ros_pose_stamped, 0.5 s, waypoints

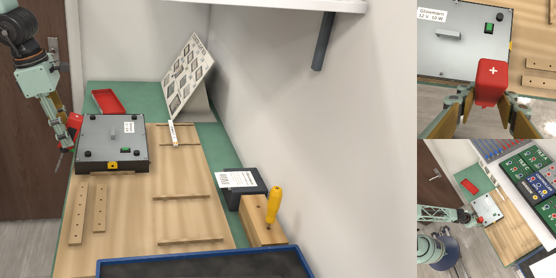R 668 -121 123, 30 -2 -95, -1 -100 2, 41. Base. Camera 834 -1203 739, 22 84 -49, 98 -19 10
pose: {position: {x: 0.6678, y: -0.1206, z: 0.1231}, orientation: {x: 0.989, y: -0.001, z: 0.150, w: 0.010}}
gripper: {position: 0.0413}
base: {forward: 0.0000, left: 0.0000, turn_left: 0.000}

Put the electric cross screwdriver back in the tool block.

pose: {position: {x: 0.6808, y: -0.1196, z: 0.1108}, orientation: {x: 0.989, y: -0.003, z: 0.147, w: 0.009}}
gripper: {position: 0.0317}
base: {forward: 0.0000, left: 0.0001, turn_left: 0.000}
